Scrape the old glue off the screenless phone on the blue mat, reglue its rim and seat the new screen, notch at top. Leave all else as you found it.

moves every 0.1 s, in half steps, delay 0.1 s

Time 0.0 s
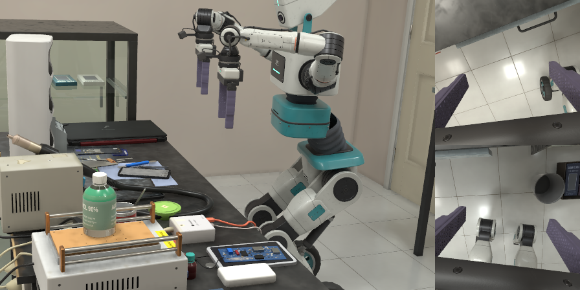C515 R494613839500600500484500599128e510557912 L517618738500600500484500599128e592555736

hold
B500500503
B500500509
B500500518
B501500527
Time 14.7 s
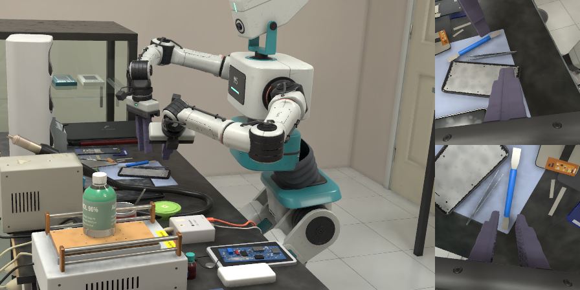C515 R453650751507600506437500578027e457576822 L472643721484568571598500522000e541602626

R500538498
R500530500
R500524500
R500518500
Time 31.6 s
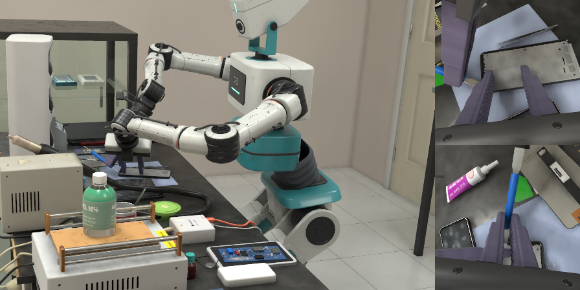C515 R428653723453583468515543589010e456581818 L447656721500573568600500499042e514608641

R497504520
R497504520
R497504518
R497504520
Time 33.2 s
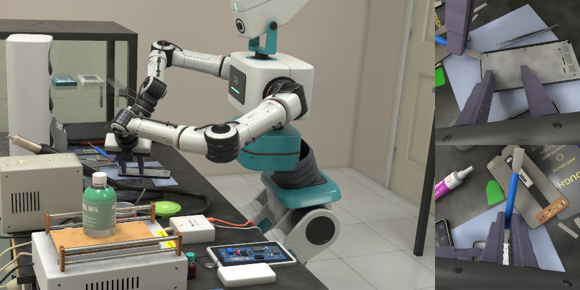C515 R428653735453583469515542589010e457580829 L447656722500573568600500499042e514608641

R504504503
R507504505
R512504504
R516504502
R522504501500500498500
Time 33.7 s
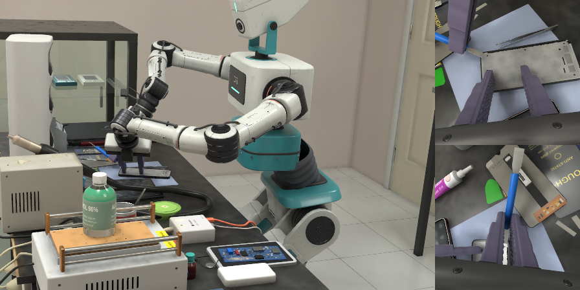C515 R429653736453583469515542589010e457580830 L447656722500573568600500499042e513608641

R520504499
R522504499
R524504499
R522504499
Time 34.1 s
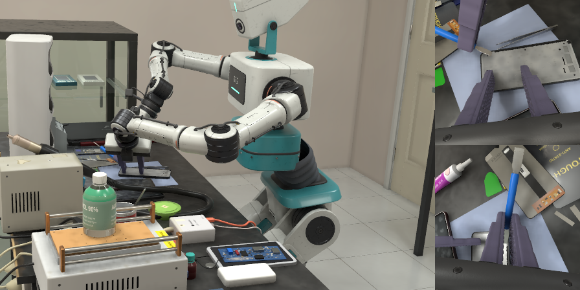C515 R433653736453583469516542589010e457580830 L447656722501573568600500499042e514608641

R524504499
R525504497 L501518496
R522504499e501490494
R524504499e501490494
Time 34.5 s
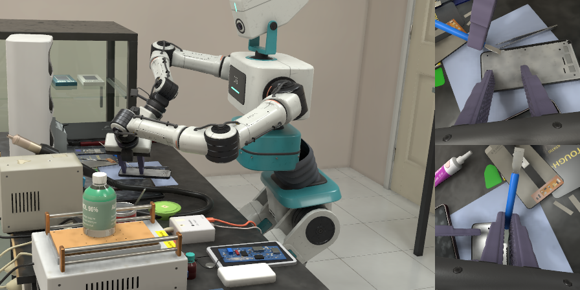C515 R438653736453583469516542589010e457579829 L447656722501573568600500499042e513608641

R524504499e499500494
R522504499e499500494
R522504499
R525504497
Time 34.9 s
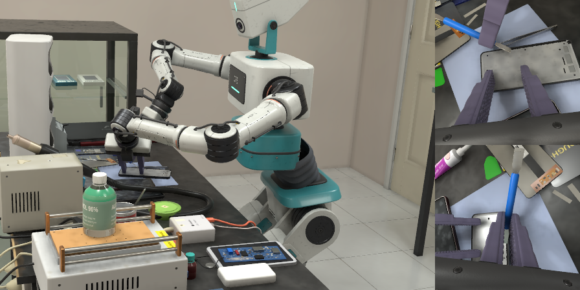C515 R441653736452582469516543589010e457579828 L447656722501573568600500499042e513608641

R523504497
R522504499
R526504500
R524504499
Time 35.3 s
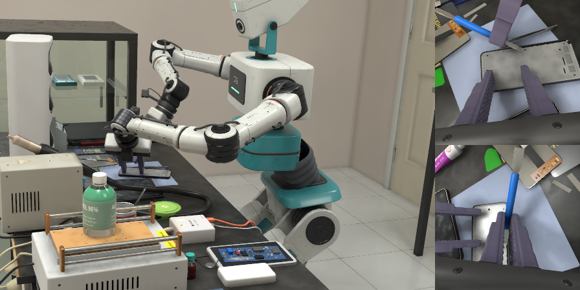C515 R446653736452582469516543589010e457579827 L447656722501573568600500499042e513608641

R522504499
R524504499
R525504497
R522504499
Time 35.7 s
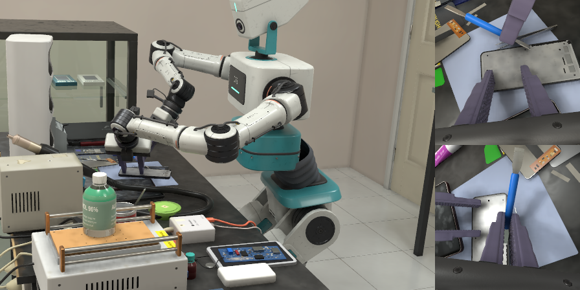C515 R450653736452582469516543589010e457579825 L447656722501573568600500498042e513608641

R522504499
R524504499
R522504499
R520504499
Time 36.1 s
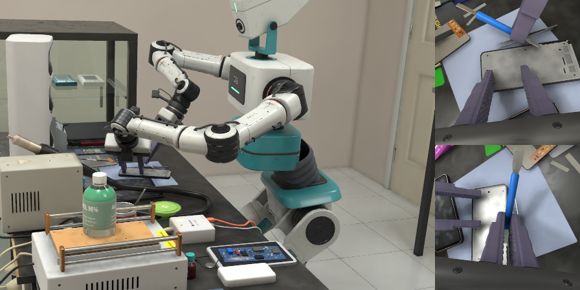C515 R454653736453583469516543589010e457579824 L447656722501573568600500498042e513608641

R524504499e500494488
R525504497
R520504499
R522504499
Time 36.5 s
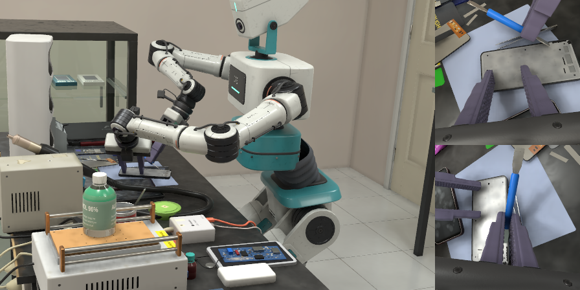C515 R459653736453582469516543589010e457579821 L447656722501573568600500499042e513608641

R524504499
R520504499
R519504497
R517504494
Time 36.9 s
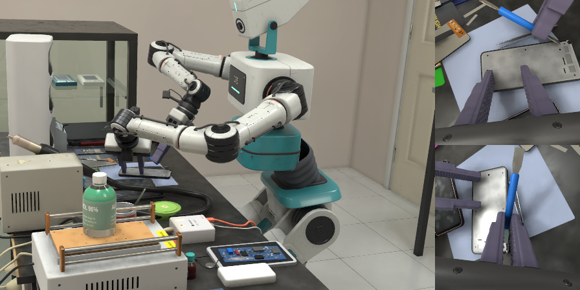C515 R463653736453582469516543589010e456579819 L447656722501573568600500498042e513608641

R509504493
R507504491
R503504490
R502504488
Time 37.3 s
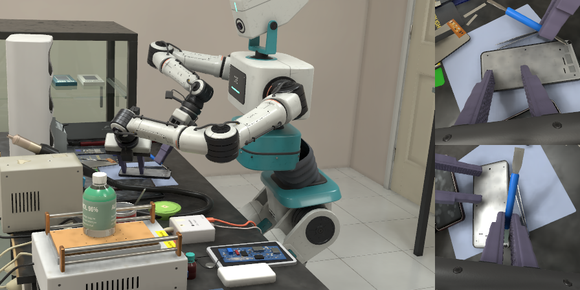C515 R465653735453583469516542589010e456579817 L447656722501573568600500498042e513608641

R500502486 L501516496
R497492490 L500506498
R494480499 L500490498
R493466517e505472525 L500460500498498500500e499474494
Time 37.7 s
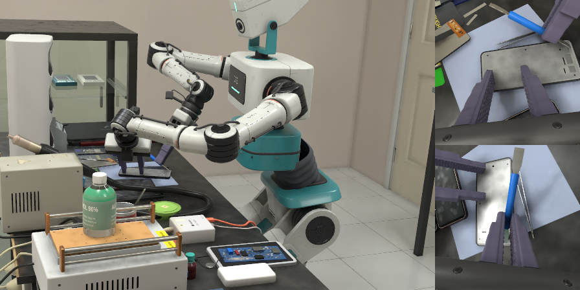C515 R465653734454583469516542589010e457579816 L447656722501574568600500498042e513608641

R495458532 L500436502
R495466532 L500444502498498500500
R497480524 L500464500
R498492512 L500482500
